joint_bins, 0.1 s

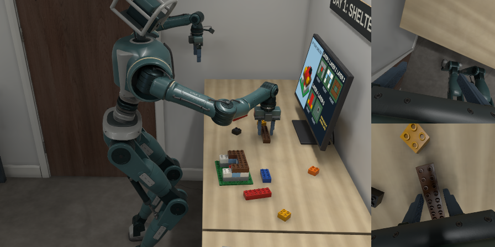R joints 69 27 -72 71 -110 91 -39, 557 -168 22, 0 0 -100, 99 -17 0, 44. L joints 100 89 -83 120 98 -104 33, 332 398 202, 1 0 -100, 0 -100 0, 110. Torso joints 352. Base. Camera 3 -1720 934, 11 87 -47, 99 -13 -1

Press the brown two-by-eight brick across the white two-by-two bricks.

128 128 128 128 128 128 128 101 128 128 128 128 128 128 128 255 128 128 128 128
